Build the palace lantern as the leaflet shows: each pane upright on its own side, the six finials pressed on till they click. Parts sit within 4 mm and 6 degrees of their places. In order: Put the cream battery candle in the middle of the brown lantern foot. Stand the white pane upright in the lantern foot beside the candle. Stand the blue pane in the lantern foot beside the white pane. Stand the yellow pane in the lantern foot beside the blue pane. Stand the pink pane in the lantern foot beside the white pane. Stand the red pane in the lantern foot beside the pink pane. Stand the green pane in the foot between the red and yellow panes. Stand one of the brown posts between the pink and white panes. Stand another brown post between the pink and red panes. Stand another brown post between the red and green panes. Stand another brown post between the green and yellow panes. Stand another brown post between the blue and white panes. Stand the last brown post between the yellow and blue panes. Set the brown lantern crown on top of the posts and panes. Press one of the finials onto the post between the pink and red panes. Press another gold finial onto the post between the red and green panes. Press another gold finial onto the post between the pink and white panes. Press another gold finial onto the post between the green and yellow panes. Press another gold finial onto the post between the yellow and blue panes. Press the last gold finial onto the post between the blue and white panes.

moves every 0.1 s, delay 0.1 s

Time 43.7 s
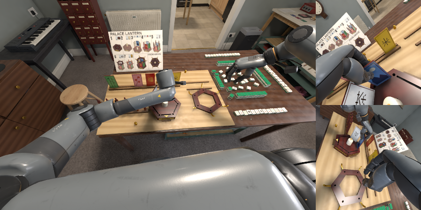C557 R594595348499600500411499545011t517533623i525560625m506561625r487540567e624547252 L508626365499600509506509401000t517462623i524446625m506445624r487459562e430589292 E492558

Lr500500497
hold
Lr500499497
L500500499t501495498i500503499m500502499r500500499
Lt500501500i500501500m500501500r500500501
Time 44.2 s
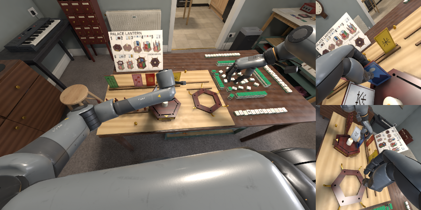C557 R594595348499600500411499545011t517533623i525560625m506561625r487540567e624547252 L508626365499600509506509401000t516462623i524446625m506445624r487459558e430589292 E492558

Li500499500m500499500
Lt500501500i500498500m500498500
Lt500501500i500497500m500497500
Lt500503500i500497500m500497500
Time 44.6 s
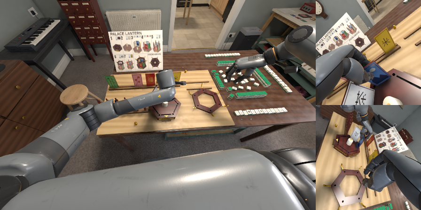C557 R594595348499600500411499545011t517533623i525560625m506561625r487540567e624547252 L508626365499600509506509401004t516465624i524444625m506444624r487459560e430589292 E492558

Li500496500m500497500r500500501
Lr500501504
Lm500498500r500501505
Lm500499500r500500505
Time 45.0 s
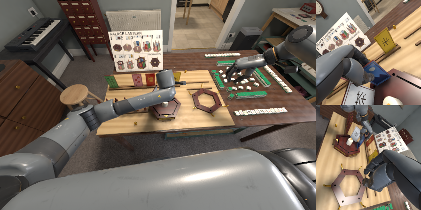C557 R594595348499600500411499545011t517533623i525560625m506561625r487540567e624547252 L508626365499600509506509401011t516467624i525440625m506440624r487460562e430589292 E492558

Lr500500503
hold
hold
L499496500
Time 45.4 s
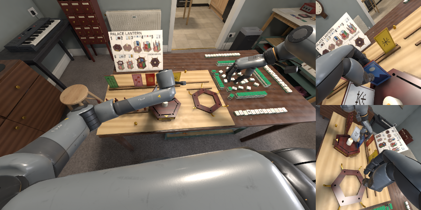C557 R594595348499600500411499545011t517533623i525560625m506561625r487540567e624547252 L508626365499600509506509401011t516467624i525439625m506440624r487460566e430589292 E492558

L499492500
L500488500
L500485500
L500480500
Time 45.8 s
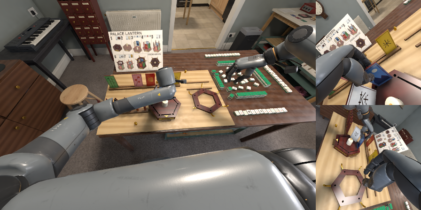C557 R594595348499600500411499545011t517533623i525560625m506561625r487540567e624547252 L508621365499600509506509401011t516467624i525439625m506440624r487460566e430588293 E492558

L499477499e498490506
L495475498500501500500
L489476496499502500500
L475483490499506500500
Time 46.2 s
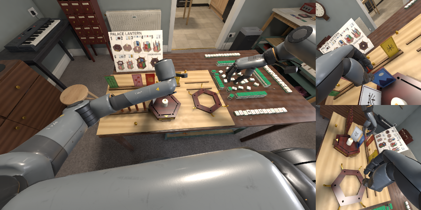C557 R594595347499600500411499545011t517533623i525560625m506561625r487540567e624547252 L506611364500600508505508400011t516467624i525439625m506440624r487460566e428585295 E492558

L460490484499509501500
L452494480499510501500
L452494480499511500500e450499474
L453494481498511500500e451494472
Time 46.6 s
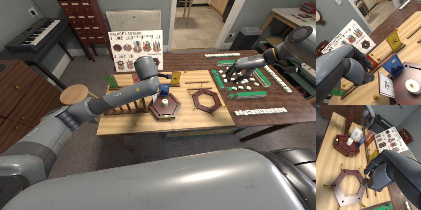C557 R594595348499600500411499545011t517533623i525560625m506561625r487540567e625547252 L488607357500600508490508401011t516467624i525439625m506440624r487460566e408586286 E492558

L453494481498511501500
L452494481499511501500
L452494480499511501500
L452493480498511501500
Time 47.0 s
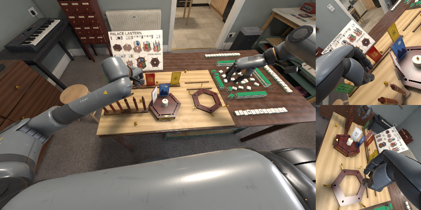C557 R594595347499600500411499545011t517533623i525560625m506561625r487540567e624547252 L467604348500600506474506404011t516467624i525439625m506440624r487460566e389581271 E492558

L452493481498511501500
L453494481498511500500
L453495481498510500500
L452494481499510501500e476460454
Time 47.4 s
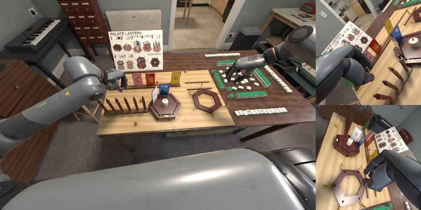C557 R594595347499600500411499545011t517533623i525560625m506561625r487540567e624547252 L447602340501600504459504409011t516467624i525439625m506440624r487460566e375570251 E492558

L452494481499511501500e481455454
L452494480498511500500e488452457
L452494481498510500500e494453461
L452493481498510501500
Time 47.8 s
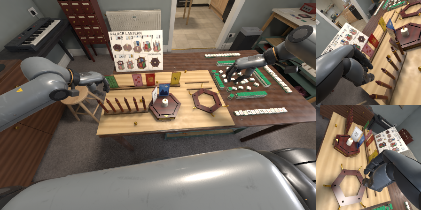C557 R594595348499600500411499545011t517533623i525560625m506561625r487540567e625547252 L426599332500600503444503417011t516467624i525439625m506440624r487460566e369550232 E492558

Re500500501 L453493481499510501500e502483469
L453493481499511500500e502512473
L452495481498510500500
L457496483498509501500
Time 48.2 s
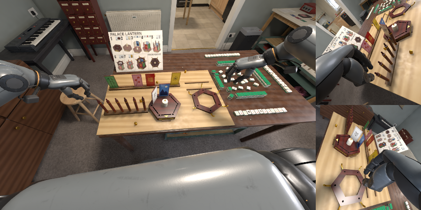C557 R594595348499600500411499545011t517533623i525560625m506561625r487540567e624548252 L406596324500600502432502427011t516467624i525439625m506440624r487460566e370551220 E492558

L466496487498507501500
L481498493498504500500
L493500497
hold
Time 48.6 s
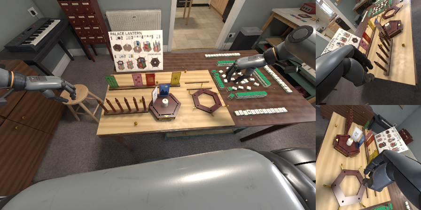C557 R594595348499600500411499545011t517533623i525560625m506561625r487540567e624548252 L398595320500600501427501432011t516467624i525439625m506440624r487460566e370555217 E492558

hold
hold
L499500500
hold
L499500500
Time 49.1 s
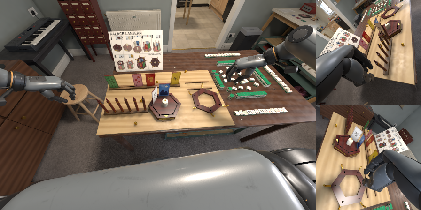C557 R594595348499600500411499545011t517533623i525560625m506561625r487540567e624548252 L397595320500600500427500432011t516467624i525439625m506440624r487460566e370555217 E492558

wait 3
R501500500
R503502502499502500500
R506505504498506499500e500505501
R508508507498509499500e500513501
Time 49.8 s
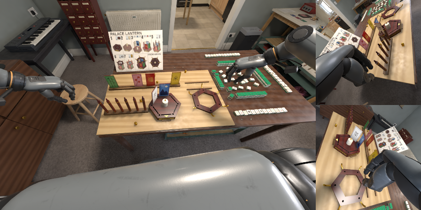C557 R595596348500600499412500547011t517533623i525560625m506561625r487540567e624549252 L397595320500600500427500432011t516467624i525439625m506440624r487460566e370555218 E492558

R510511510497513499500e499522504 Le500497500
R510514514496516499500e497528508
R507518518495518500500e495530511
R501521523495520500500e492534515
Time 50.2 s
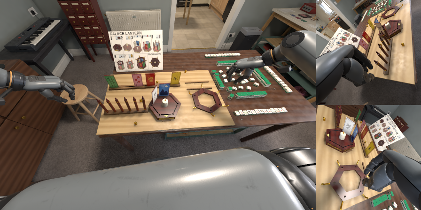C557 R599601353500600493423504564011t517533623i525560625m506561625r487540567e623559256 L397595320500600500427500432011t516467624i525439625m506440624r487460566e370554218 E492558

R492522528495521499500e487539523
R481522534495521499500e482539529
R470519538496521499500e478536534
R458515541497520499500e473532538
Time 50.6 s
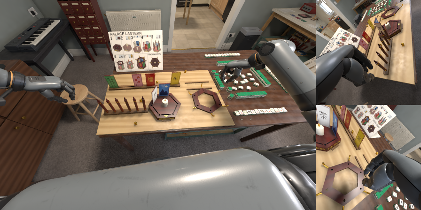C557 R594611365497599485446511584011t517533623i525560625m506561625r487540567e616575268 L397595320500600500427500432011t516467624i525439625m506440624r487460566e370554217 E492558

R447510541499519498500e468528541
R438503541501518497500e465521542
R433496538503516497500e463515542
R430489534505513497500e462509540
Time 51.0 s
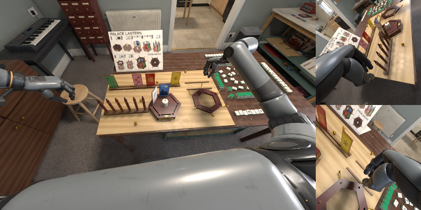C557 R571614383496599484471515595011t517533623i525560625m506561625r487540567e601584286 L397595320500600500427500432011t516467624i525439625m506440624r487460566e370554217 E492558

R432483529507511497500e462504536 L500500500
R437479523508510497500
R445479517508508497500
R456482512507506498500
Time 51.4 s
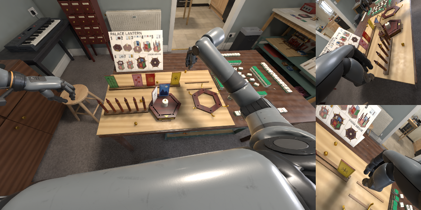C557 R543607395498600493488507599011t517533623i525560625m506561625r487540567e586585300 L397595320500600500427500432011t516467624i525439625m506440624r487460566e370554217 E492558

R469486508506504499500
R483492504
R495497501502500500500
hold
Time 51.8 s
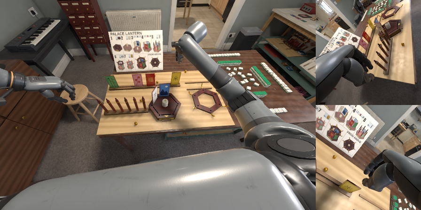C557 R532602398500600499493501600011t517533623i525560625m506561625r487540567e581584304 L397595320500600500427500432011t516467624i525439625m506440624r487460566e371554217 E492558

hold
hold
R500514500t500497501i500503500m500503500
R500529500
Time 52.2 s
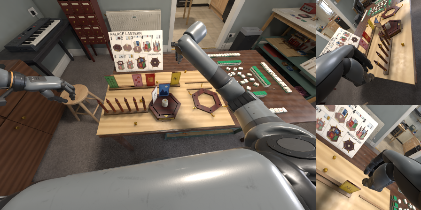C557 R532602398500600500492500600011t517533623i525560625m506561625r487540567e582585303 L397595320500600500427500432011t516467624i525439625m506440624r487460566e370554217 E492558

R500536500t500497500
R500532500
R500520500
hold
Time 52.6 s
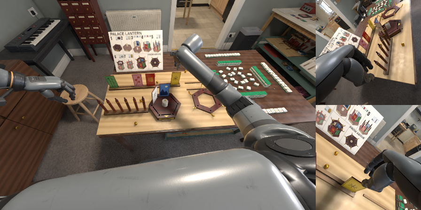C557 R532617398500600500492500600017t517530624i525563625m506564625r487540567e581590300 L397595320500600500427500432011t516467624i525439625m506440624r487460566e370554217 E492558

R500500500
hold
R501501500
R501507499
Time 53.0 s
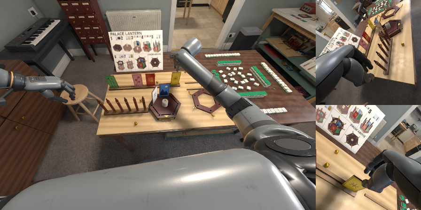C557 R532617398500600500492500600017t517530624i525563625m506564625r487540567e581590300 L397595320500600500427500432011t516467624i525439625m506440624r487460566e370554217 E492558

R500514498500501500500e503503497
R500520498
R501522499
R500520500
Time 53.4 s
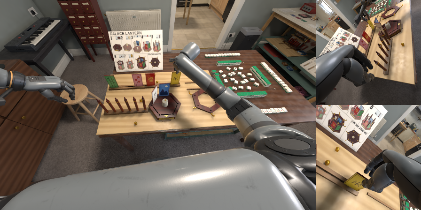C557 R532625398500600500493500600017t517530624i525563625m506564625r487540567e582592298 L397595320500600500427500432011t516467624i525439625m506440624r487460566e370554217 E492558

R500515500t500503500i500496500m500496500
R500509500t500505500i499494500m500494500
R500505499t500505500i499494499m500494499
Rt500505500i499493499m500494499
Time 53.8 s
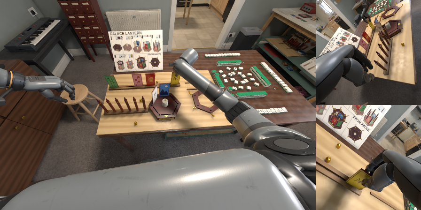C557 R532629398500600500493500600008t517534624i524558625m506559625r487540567e581593297 L397595320500600500427500432011t516467624i525439625m506440624r487460566e370554217 E492558

Rt500504500m500494500
Rt500504500i500496500
Rt500505498i500498499m500498499
Rt502518493i499493497m500494496r500500498
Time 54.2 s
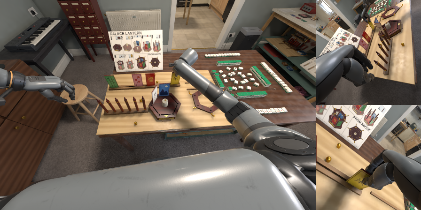C557 R532629398500600500493500600002t517536624i524554625m506554625r487540567e581593297 L397595320500600500427500432011t516467624i525439625m506440624r487460566e370554218 E492558

Rt504529487i499487494m500488492r500500497
Rt504531485i499484493m500486492r500500497
R500499500r500500497
R500493500i499483493m500485492r500500497
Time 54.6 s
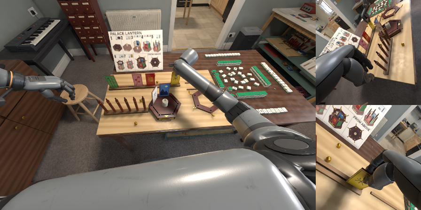C557 R532629398500600500493500600000t516539623i524554624m506554624r487540563e581593297 L397595320500600500427500432011t516467624i525439625m506440624r487460566e370554217 E492558

R500487500r500500497
R500483500t505530485r500500497
R500482499
R500487500r500501498
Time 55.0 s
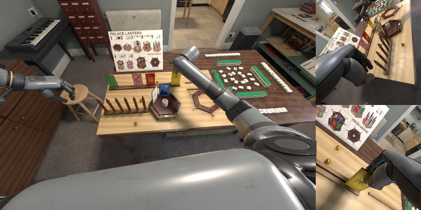C557 R532623397500600500493500600000t516539623i524554625m506554624r487540559e582591298 L397595320500600500427500432011t516467624i525439625m506440624r487460566e370554217 E492558

hold
hold
Ri499483492r500501498
R500500498500498500500
R499498493500490500500
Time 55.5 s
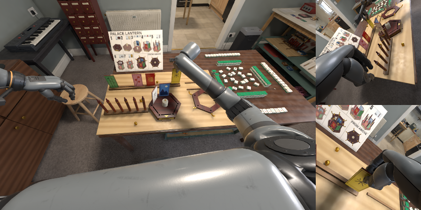C557 R532622398500600500493500600000t516539623i524554625m506554624r487542557e582591298 L397595320500600500427500432011t516467624i525439625m506440624r487460566e370554217 E492558

R499496486501481500500
R499494481501474501500
R499494478501470501500
R499493478501469500500
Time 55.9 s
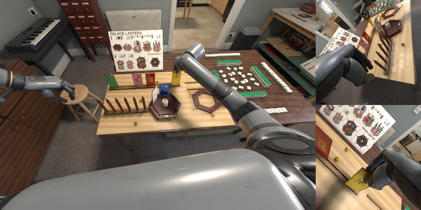C557 R531620391499600501463499593000t516538623i524554625m506554624r487542556e590589294 L397595320500600500427500432011t516467624i525439625m506440624r487460566e370554217 E492558

R498493478501468500500
R498493477500468501500
R498493477500468501500
R499493478501468501500
